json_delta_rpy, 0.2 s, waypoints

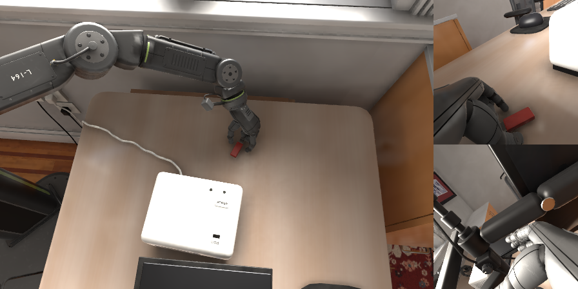R 394 -53 415, -39 87 -29, 92 37 -14, 81, tips 13 -10 103, 18 89 104, 3 90 105, -11 90 102, -24 88 86. L 334 692 12, 13 -39 -91, -95 -33 0, 22, tips 13 -16 104, 12 -64 105, 6 -37 62, -8 -34 55, -17 -32 48. Camera 545 460 781, -30 22 -93, 64 76 -3

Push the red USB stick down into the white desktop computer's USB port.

{"right": {"position": {"x": 0.0, "y": 0.2, "z": 0.1}, "rotation": {"roll": 0.0, "pitch": -0.1, "yaw": 0.0}}, "left": {"position": {"x": -0.8, "y": 0.3, "z": 2.0}, "rotation": {"roll": 1.6, "pitch": 0.1, "yaw": -0.3}, "grip": 0.10, "thumb": {"thumb_x": 0.5, "thumb_y": -12.0, "thumb_z": -2.0}, "index": {"index_x": 1.5, "index_y": 9.9, "index_z": -1.5}, "middle": {"middle_x": -0.5, "middle_y": 0.0, "middle_z": -1.5}, "ring": {"ring_x": 0.0, "ring_y": 0.1, "ring_z": -0.7}, "little": {"little_x": 0.0, "little_y": -1.1, "little_z": 0.1}}}
